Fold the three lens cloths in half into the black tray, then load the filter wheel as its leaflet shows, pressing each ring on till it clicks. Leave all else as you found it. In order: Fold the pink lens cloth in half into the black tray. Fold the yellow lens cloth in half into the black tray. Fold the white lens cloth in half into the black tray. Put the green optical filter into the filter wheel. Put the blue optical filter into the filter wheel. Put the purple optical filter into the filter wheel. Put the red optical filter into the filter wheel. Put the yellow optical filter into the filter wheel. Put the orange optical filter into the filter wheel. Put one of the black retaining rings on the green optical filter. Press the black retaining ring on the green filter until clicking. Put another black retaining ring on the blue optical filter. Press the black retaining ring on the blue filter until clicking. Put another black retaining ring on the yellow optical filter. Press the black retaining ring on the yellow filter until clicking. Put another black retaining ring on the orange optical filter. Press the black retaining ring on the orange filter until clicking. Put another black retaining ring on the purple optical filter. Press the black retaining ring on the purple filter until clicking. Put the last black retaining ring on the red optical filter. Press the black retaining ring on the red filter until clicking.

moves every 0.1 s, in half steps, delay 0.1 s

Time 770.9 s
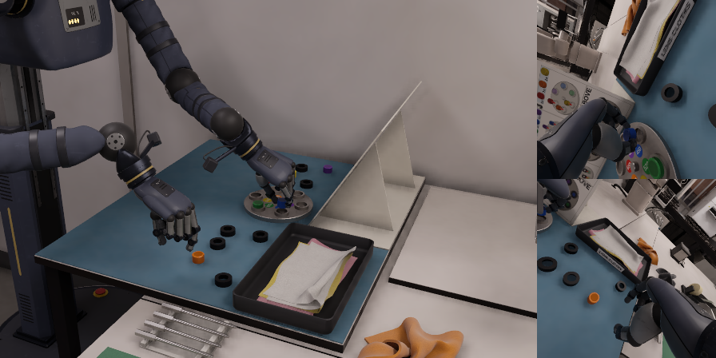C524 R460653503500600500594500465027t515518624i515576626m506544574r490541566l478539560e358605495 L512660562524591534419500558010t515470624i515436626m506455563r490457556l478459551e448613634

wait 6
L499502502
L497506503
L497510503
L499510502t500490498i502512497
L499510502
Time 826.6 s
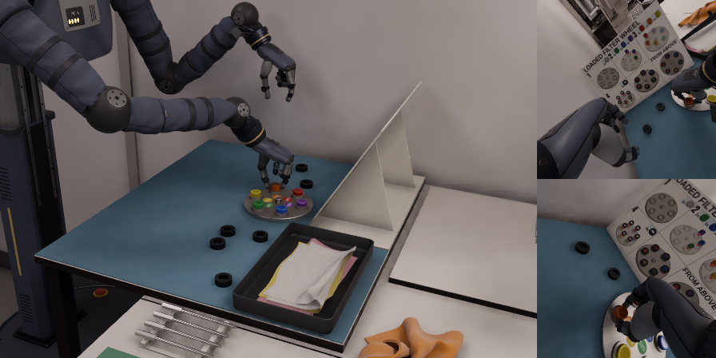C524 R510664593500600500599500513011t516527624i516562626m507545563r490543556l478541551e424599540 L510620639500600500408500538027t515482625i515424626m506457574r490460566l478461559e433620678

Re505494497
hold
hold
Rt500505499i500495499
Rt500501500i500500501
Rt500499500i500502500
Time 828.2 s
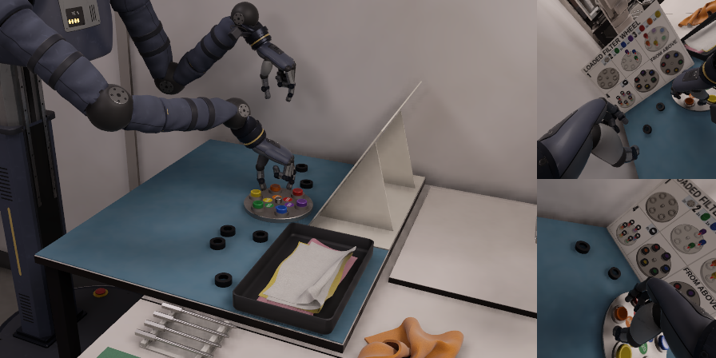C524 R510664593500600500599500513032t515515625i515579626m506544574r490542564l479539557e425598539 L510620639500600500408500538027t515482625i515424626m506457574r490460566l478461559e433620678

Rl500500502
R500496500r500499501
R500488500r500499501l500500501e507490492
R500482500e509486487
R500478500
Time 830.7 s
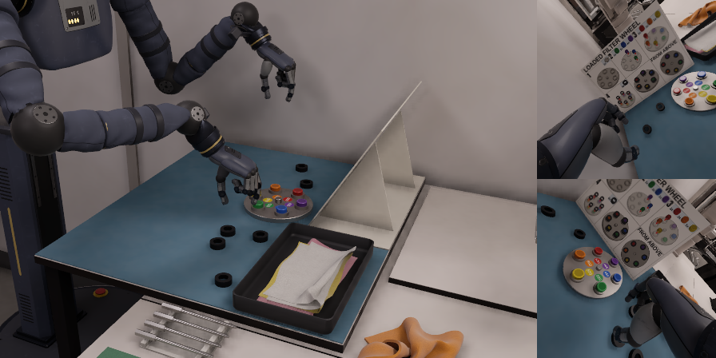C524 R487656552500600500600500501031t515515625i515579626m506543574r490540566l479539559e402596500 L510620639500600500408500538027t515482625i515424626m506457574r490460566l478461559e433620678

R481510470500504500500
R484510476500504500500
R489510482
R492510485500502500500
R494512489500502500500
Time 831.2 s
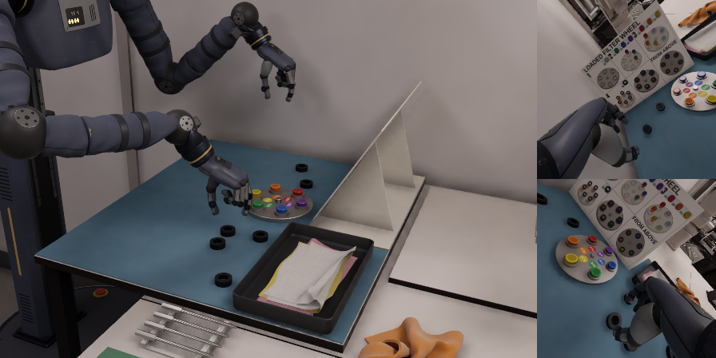C524 R484658546500600500600500498031t515515625i515579626m506543574r490540566l479539559e396596497 L510620639500600500408500538027t515482625i515424626m506457574r490460566l478461559e433620678

R495516493500502500500e497500497
R497520495500502500500
R497518495500502500500
R497514497
R498506499
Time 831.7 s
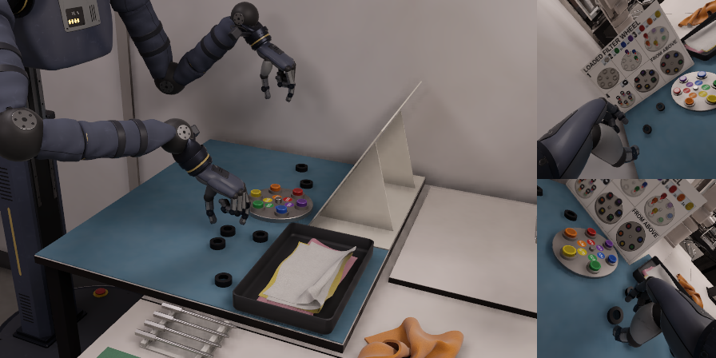C524 R483663544500600500600500496031t515515625i515579626m506543574r490540566l479539559e395597497 L510620639500600500408500538027t515482625i515424626m506457574r490460566l478461559e433620678

hold
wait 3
R500506500
R500512500
R500518500
R500520500
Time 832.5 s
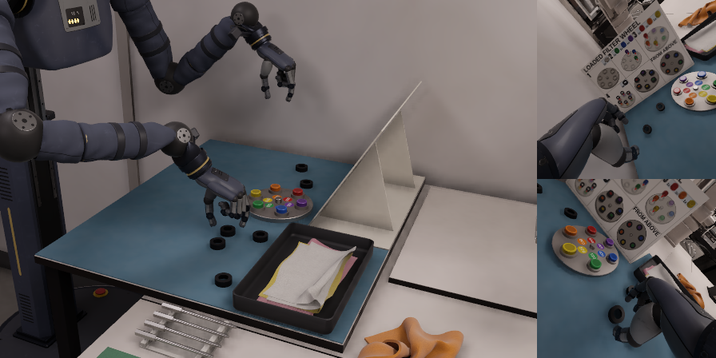C524 R483665544500600500600500496031t515515625i515579626m506543574r490540566l479539559e395598498 L510620639500600500408500538027t515482625i515424626m506457574r490460566l478461559e433620678

R500518500
R501514498
hold
R500502500
hold
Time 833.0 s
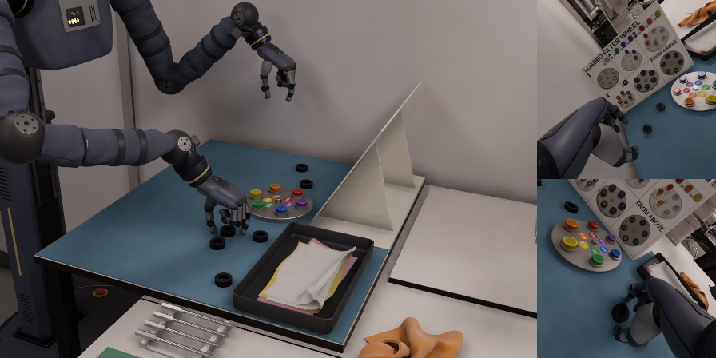C524 R483668544500600500600500496031t515515625i515579626m506543574r490540566l479539559e395599499 L510620639500600500408500538027t515482625i515424626m506457574r490460566l478461559e433620678

hold
Rt500505500i500495500
hold
Rt500505500i500494500
Rt500505500i500494500
Rt500504500i500494500
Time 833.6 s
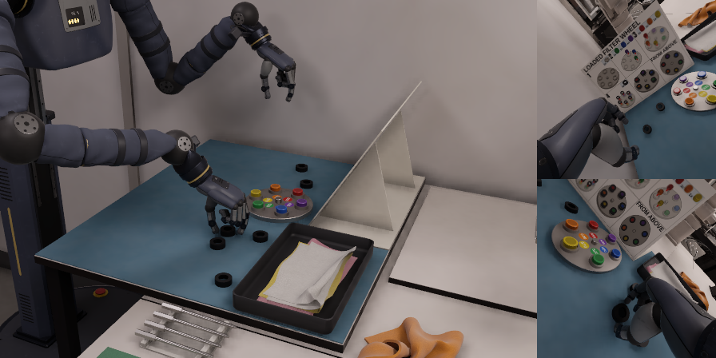C524 R483668544500600500600500496022t515521625i515572626m506543574r490540566l479539559e395599499 L510620639500600500408500538027t515482625i515424626m506457574r490460566l478461559e433620678

Rt500504500i500494500
Rt500505500i500494500
Rt500505500i500493500
Rt500504499i501494498
Rt501512497i502486496m500500498r500500497l500501498
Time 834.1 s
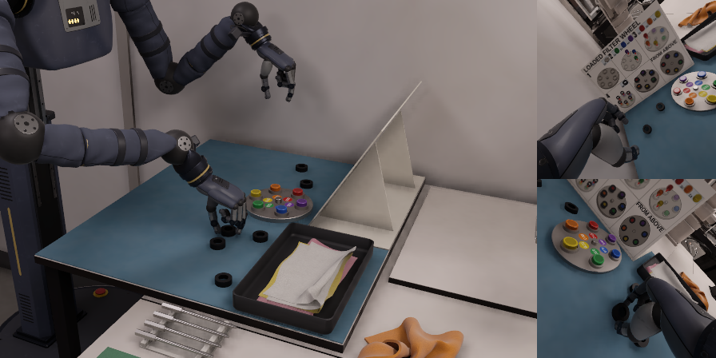C524 R483668544500600500600500496017t515524625i515568626m506543574r490540566l479539559e395599499 L510620639500600500408500538027t515482625i515424626m506457574r490460566l478461559e433620678

Rt501521494i503480493m500500497l501500497
Rt502523493i503480493m500500497r500500497l501501497
Rt502523493i503479493m500500497r500500497l501501498
Rt502519495i503482495m500500497r500500497l500500498
Rt501512497i502488497m500500497r500500497l500500498
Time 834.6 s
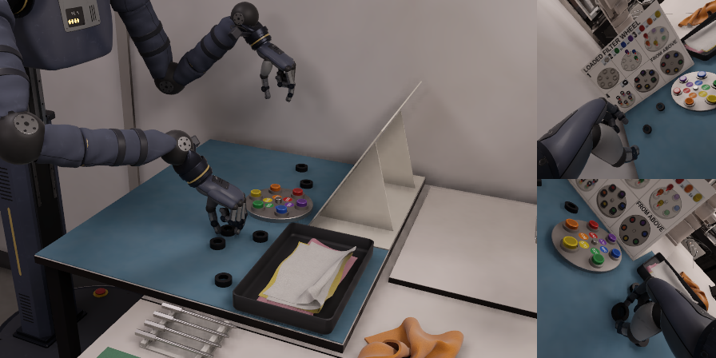C524 R483668544500600500600500496015t515526624i515566625m506544570r490541561l479540555e395599499 L510620639500600500408500538027t515482625i515424626m506457574r490460566l478461559e433620678

Rt501510498i501490498m500500497r500500497l500500498
Rm500500497l500501498
Rm500500497r500501497l500501498
Rm500500497l500501498
hold
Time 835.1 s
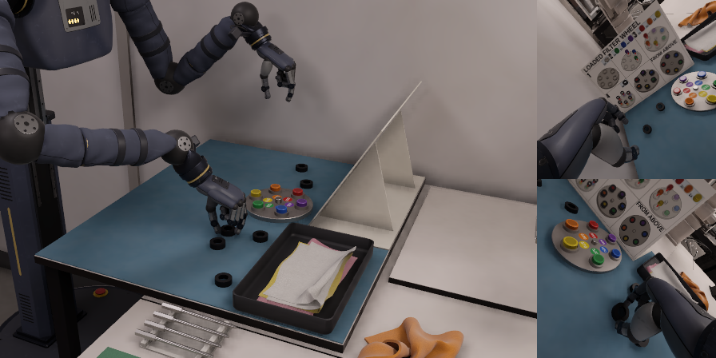C524 R483668544500600500600500496015t515525624i515567626m506544565r490541557l478541552e395599499 L510620639500600500408500538027t515482625i515424626m506457574r490460566l478461559e433620678

Rm500501498r499501499l500501499
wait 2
R500492500
R500484500
R500478500
R502478501
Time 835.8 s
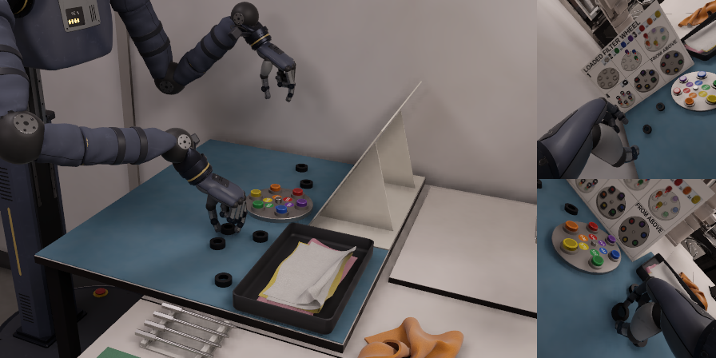C524 R483666544500600500600500496016t515525624i515567626m506545563r490542556l478542551e395599498 L510620639500600500408500538027t515482625i515424626m506457574r490460566l478461559e433620678

R503474505
R506472508
R511470518500498500500
R519470530500494500500
R527476539500492500500e539490516
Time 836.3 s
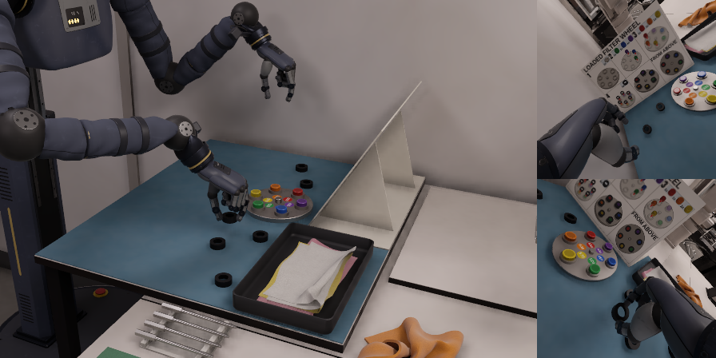C524 R484659547500600500600500497016t515525624i515567626m506545563r490542556l478542551e398597498 L510620639500600500408500538027t515482625i515424626m506457574r490460566l478461559e433620678

R531484543500492500500
R531490546500492500500
R530496548500490500500
R530498545500488500500
R528500541500490500500
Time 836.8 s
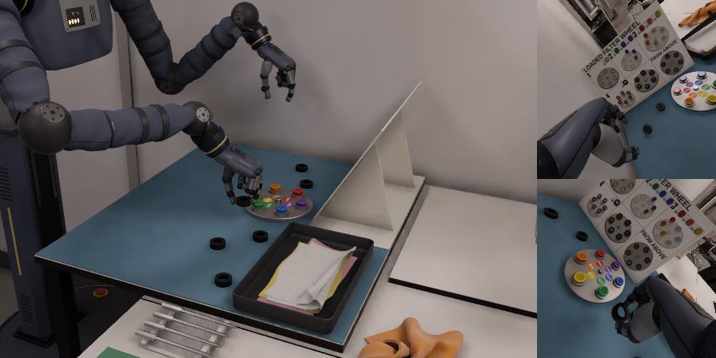C524 R493656559500600500600500506016t515525624i515567626m506545563r490542556l478542551e408596506 L510620639500600500408500538027t515482625i515424626m506457574r490460566l478461559e433620678

R524504537500494500500
R520508531
R517510523
R511512518
R505514512
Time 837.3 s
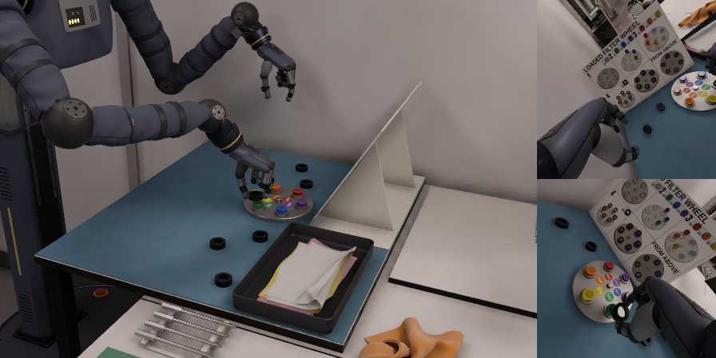C524 R499658568500600500600500510016t515525624i515567626m506545563r490542556l478542551e414597513 L510620639500600500408500538027t515482625i515424626m506457574r490460566l478461559e433620678

R503514505
hold
R500502500
hold
hold
R500500500
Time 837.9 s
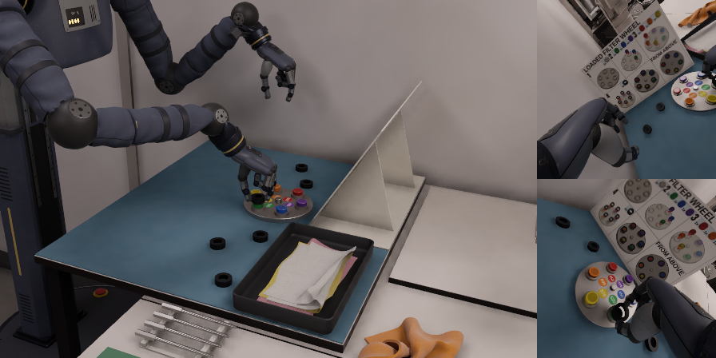C524 R499660568500600500600500510016t515525624i515567626m506545563r490542556l478542551e414598514 L510620639500600500408500538027t515482625i515424626m506457574r490460566l478461559e433620678

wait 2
R500502500
R500506500
R500508500
R500508500
R500506500
R500506500
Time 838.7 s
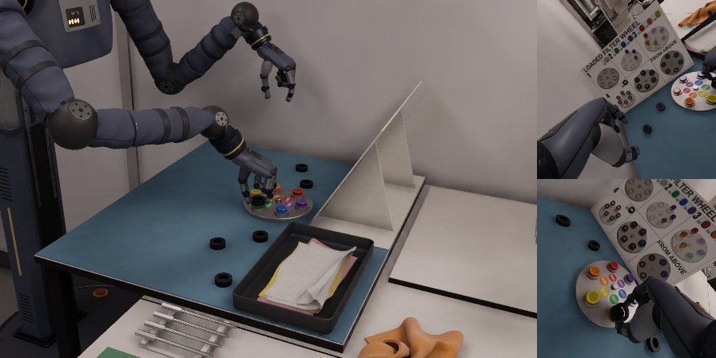C524 R499662568500600500600500510016t515525624i515567626m506545563r490542556l478542551e414599515 L510620639500600500408500538027t515482625i515424626m506457574r490460566l478461559e433620678

R500506500
R500506500
R500504500
R500504500
R500504500
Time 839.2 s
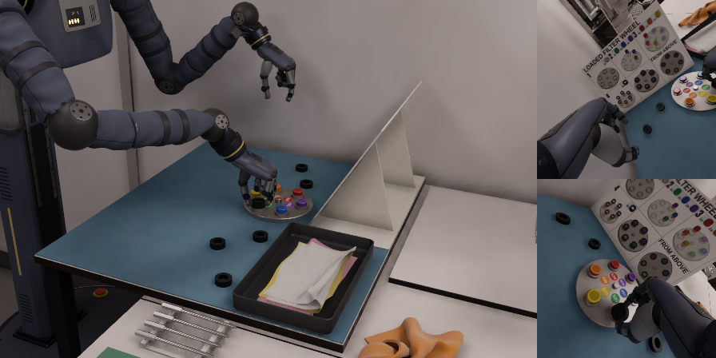C524 R499663568500600500600500510016t515525624i515567626m506545563r490542556l478542551e414599515 L510620639500600500408500538027t515482625i515424626m506457574r490460566l478461559e433620678

R500504500
Rt500511498i502488497r500501499
Rt500514497i502486496
Rt501516496i503484495
Rt501518495i503482494
Rt501521494i503481494
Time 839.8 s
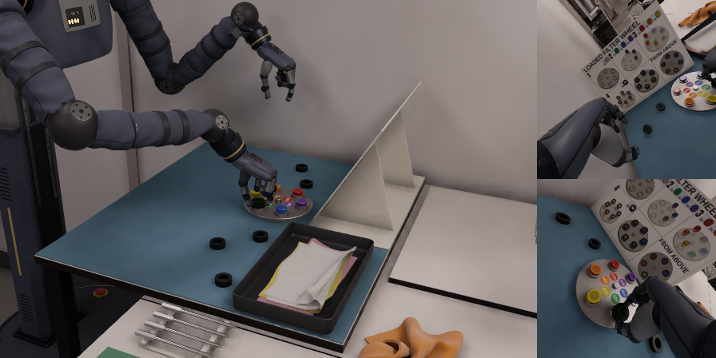C524 R499663568500600500600500510015t515525624i515566625m506545563r490543556l478542551e414599516 L510620639500600500408500538027t515482625i515424626m506457574r490460566l478461559e433620678

R497506500t501523493i503479493
R497510500t502522493
R498512499
R498512499
R498514499
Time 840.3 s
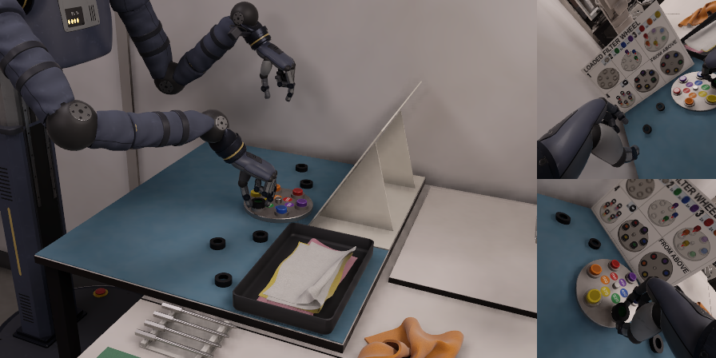C524 R499664568501600500600499510015t514525624i515565625m506545563r490543556l478542551e413599516 L510619639500600500408500538027t515482625i515424626m506457574r490460566l478461559e433620678

R498516499
R498516499
R498518499
hold
hold
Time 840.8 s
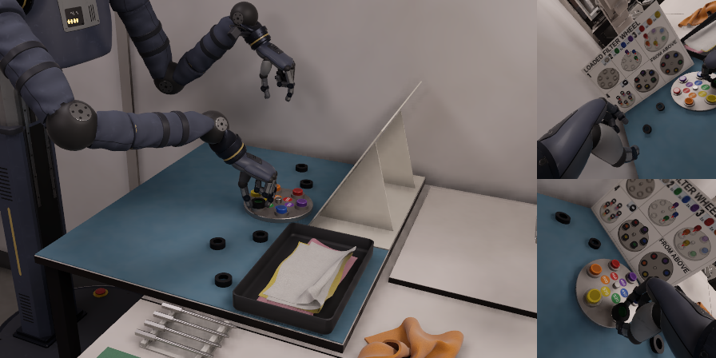C524 R500664568501600500600499510015t514525624i515565625m506545563r490543556l478542551e413600516 L510620639500600500408500538027t515482625i515424626m506457574r490460566l478461559e433620678

hold
R497514500
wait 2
R497518500t505532489i505471488
R497520500t506536486i506467485
R497522500i506467485
R496520505t508535486
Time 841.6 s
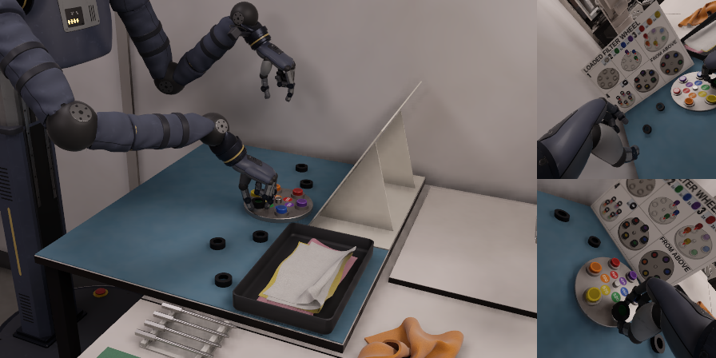C524 R500665568501600500600499510012t511527623i515564625m506545563r490543556l478542551e413600516 L510619639500600500408500538027t515482625i515424626m506457574r490460566l478461559e433620678

R497524503t509535486
R496524505
R493524508t510530488
R492520509t507518492i504480490
R492522509i504480490
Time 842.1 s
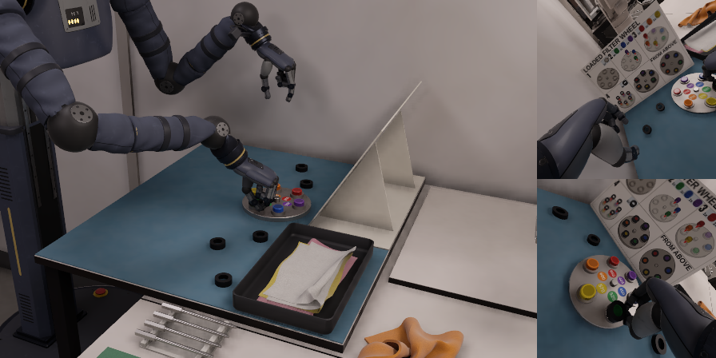C524 R500667567501600500600499509000t511545619i518550620m506544563r490543556l478542551e413600517 L510620638500600500408500538027t515482625i515424626m506457574r490460566l478461559e433620678

R491526508t504490506i497514505m500499512r500497510l501497509
R491528508t505494506
Rr500499508
Rt506496504
Rt506497503
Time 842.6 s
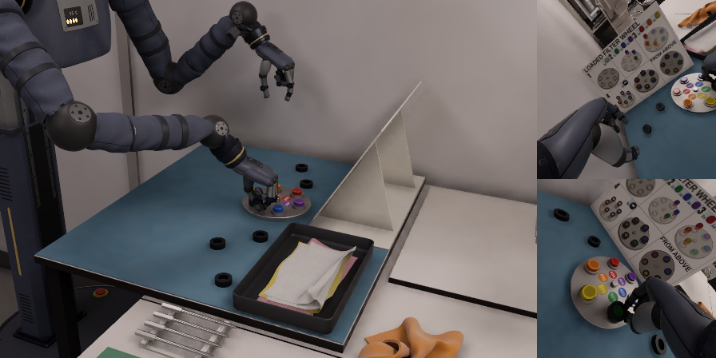C524 R500666568502600500600498510000t509546621i516556623m506543574r490540566l479539560e413600517 L510619639500600500408500538027t515482625i515424626m506457574r490460566l478461559e433620678

Rt507503500i500497500m500500499r500500499l500500499
Rt509516493i503484494m500500497r500500497l500500497
Rt511527484i506473486l501500497
R492532503t509520490i504480491m500500497r500500497
R489528501t509512495i502489496m500500497r500500497l501501497
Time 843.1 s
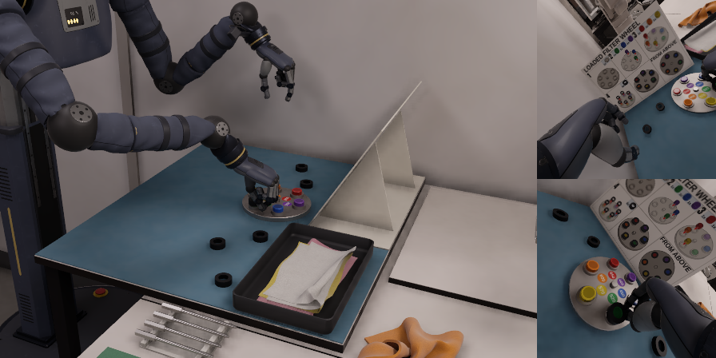C524 R501667568502600500600498510000t508552619i518550621m506544571r490540562l479539557e413601517 L510620639500600500408500538027t515482625i515424626m506457574r490460566l478461559e433620678

R486522495t508505499i500497499m500500497
R487518491t508502500i500499500m500500497r500500497l500500498
R491516489t508501501i499500501m500500497r500501497l500500498
R492514485t508499501i500501501m500500497l500500498
R492510482t508499501i499502501m500500497r500501498l500501498
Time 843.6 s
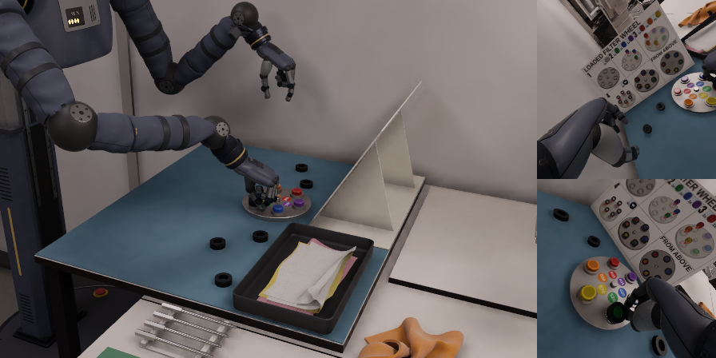C524 R500666567501600500599499510000t508550620i517552622m506545567r490541558l479540553e413600516 L510620639500600500408500538027t515482625i515424626m506457574r490460566l478461559e433620678

R493506483t508499501i499503501m500500497r500501498
R496498489t507499502m500500497l500501499
R499490492t507499502i499503502r500501499
R500480497t507495503i499505503m500499510r500499509l500498508
R499472502t507495503i499503503
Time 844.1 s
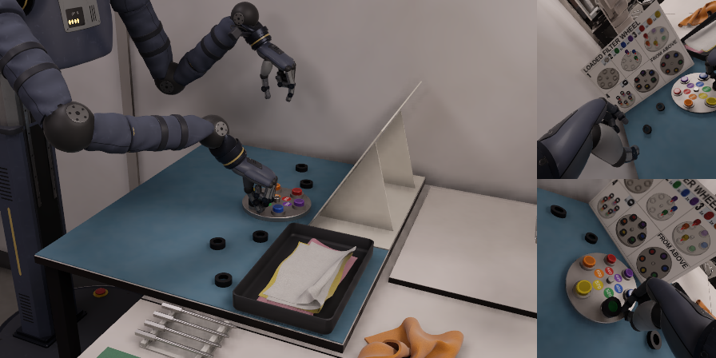C524 R500664565500600500600500510000t508548622i517554624m507544566r490541559l478540554e412599514 L511620639500600500408500538027t515482625i515424626m506457574r490460566l478461559e433620678

R500474503i499501502
Ri500496500
Ri501494499
R500500500t501504499m500500499l501500499
Rt501507498i501494498m500500497r500500497l501500497
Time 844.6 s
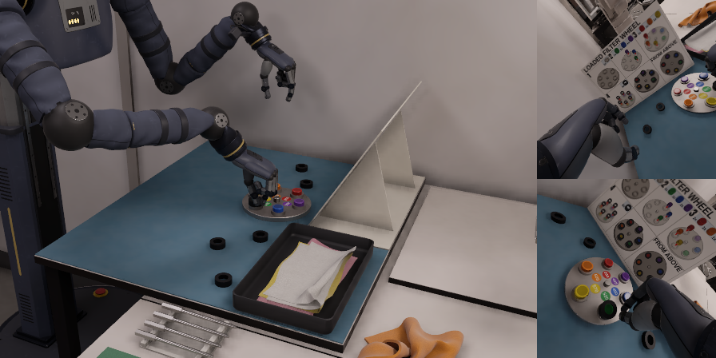C524 R500661565500600500600500510000t514542625i516554626m507544574r490541566l478539560e413598513 L511620639500600500408500538027t515482625i515424626m506457574r490460566l478461559e433620678

Rt501506498i500496498
R500498500m500500497r500500497
R500494500m500500497r500501498l500501498
R500492503i501495499m500500497r500501498
R498490506t501504499i501496499
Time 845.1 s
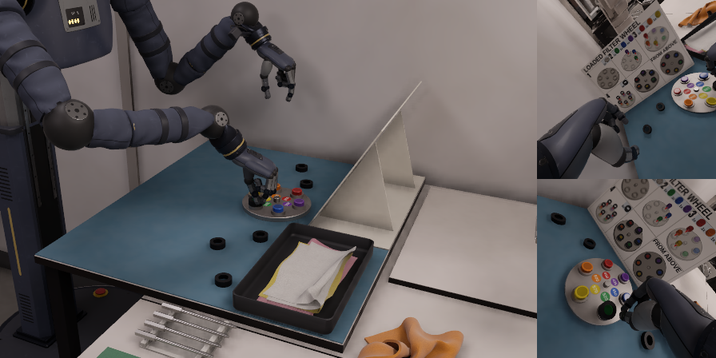C524 R500660565500600500600500510000t514544624i516555626m507544569r490541562l479540556e413598513 L510620639500600500408500538027t515482625i515424626m506457574r490460566l478461559e433620678

R495492512
R493496517
R490500523
R492500525t501503499
R495502517
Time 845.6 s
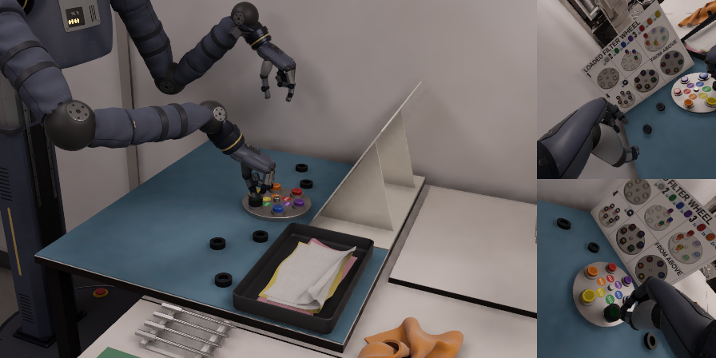C524 R498659570500600500600500510000t514543624i517554626m507544569r490541561l479540555e413599515 L510620639500600500408500538027t515482625i515424626m506457574r490460566l478461559e433620678

R496504507
R497508500t501504498
R500508500
R500506500
Rt501503499
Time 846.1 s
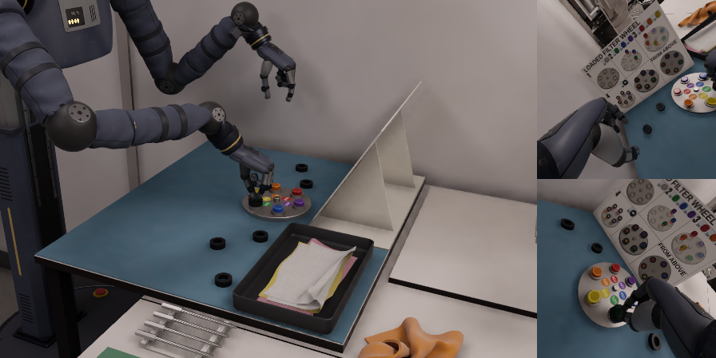C524 R498660571500600500600500510000t514543624i517554626m507544569r490541561l479540555e413600516 L510620639500600500408500538027t515482625i515424626m506457574r490460566l478461559e433620678

Ri501497499
hold
Ri500497499
R500504500
R500510500
R500516500
R498518499t501507498i501495498
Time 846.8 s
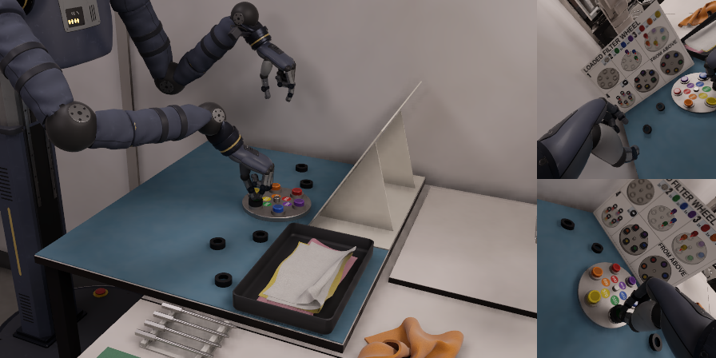C524 R498660571501600500600499510000t514542624i517553625m507544569r490541561l479540555e413600516 L510619639500600500408500538027t515482625i515424626m506457574r490460566l478461559e433620678

R498522499t502511496i502491496m500500498r499500498l500501498
R498522499t502512496i502490496m500500497r499500497
R498524499m500500497l500501498
Rm500500497r500501497l500501498
R500524497m500501498l500501498
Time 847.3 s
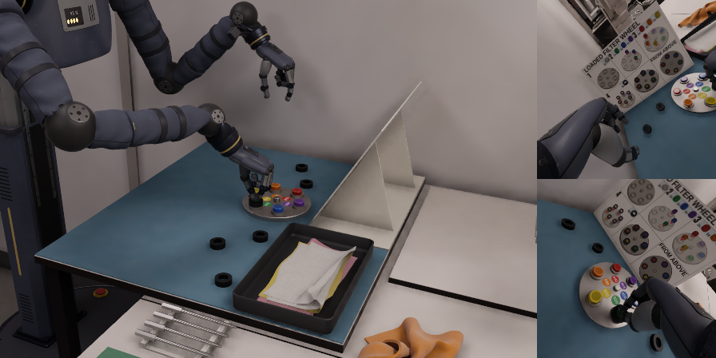C524 R497661571501600500600499510000t513544623i517553625m507544565r490541558l478541553e413600516 L510619639500600500408500538027t515482625i515424626m506457574r490460566l478461559e433620678

R501526496m500501498
Ri501490496r500501499
hold
R500528494
R500528494
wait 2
R500522494t504510497i502491497
R500516494t503499500i500501500m500500502r500499502l500500501
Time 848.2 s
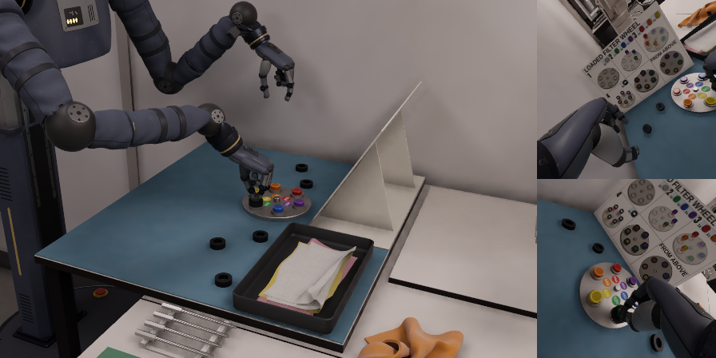C524 R497661572501600500600499510000t512544623i517553625m507545563r490543556l478542551e413600516 L510619639500600500408500538027t515482625i515424626m506457574r490460566l478461559e433620678

R501512496t503481502i499516501m500499508r500498507l501498505
R501508496t502473501i498524500m500499509r500498508
R500506497t503471501i498526501
R500506500t501470501i498525501m500499503r500499503l500500502
Rt500486500i499507500m500500502r500500502l500500502
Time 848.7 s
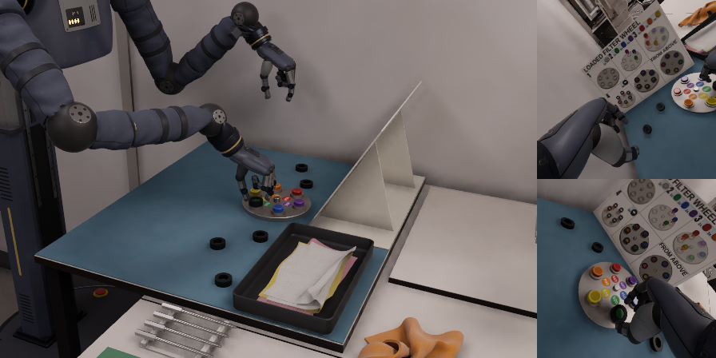C524 R498662571500600500600500510031t516516624i515579625m507543573r490540565l479540557e413601516 L511620639500600500408500538027t515482625i515424626m506457574r490460566l478461559e433620678

Rt499499500i500499500
Rr500500501l500500502
Rt500504500 L500500500
Ri500499500
Rl501499501
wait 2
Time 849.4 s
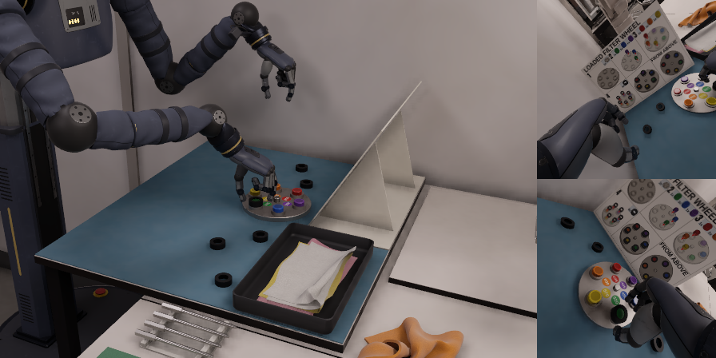C524 R498661571500600500600500510031t515515624i515578625m507544574r490540566l479539560e413600516 L511620639500600500408500538027t515482625i515424626m506457574r490460566l478461559e433620678

R500504500
R500508500
R500514500
R500518500
R500516500
R498512499
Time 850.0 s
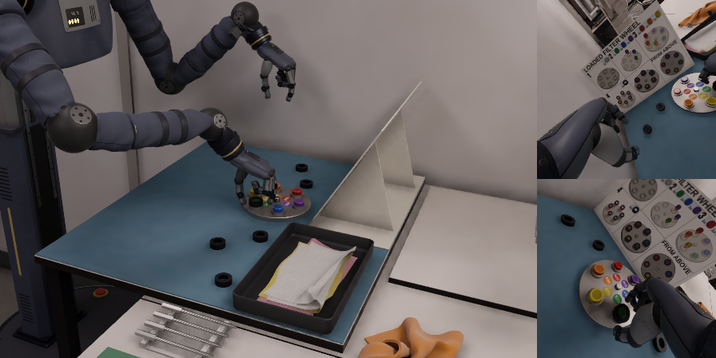C524 R498664571500600500600500510031t515515624i515578625m507544574r490540566l479539560e413601518 L511620639500600500408500538027t515482625i515424626m506457574r490460566l478461559e433620678

hold
hold
hold
R500496500
R501490498
R501490498
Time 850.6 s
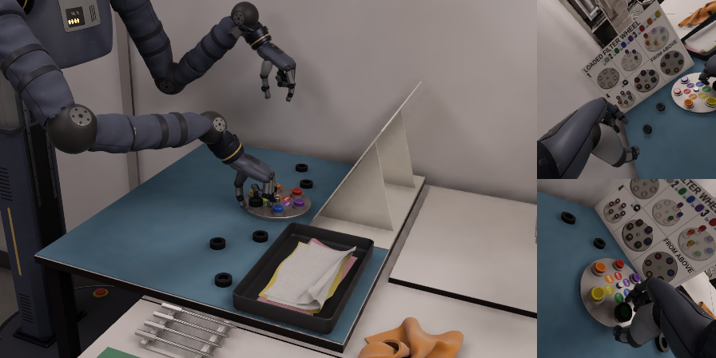C524 R498665571500600500600500510031t515515624i515578625m507544574r490540566l479539560e412601517 L511620639500600500408500538027t515482625i515424626m506457574r490460566l478461559e433620678

hold
hold
hold
Rt500505500i500495500
hold
Ri500495500
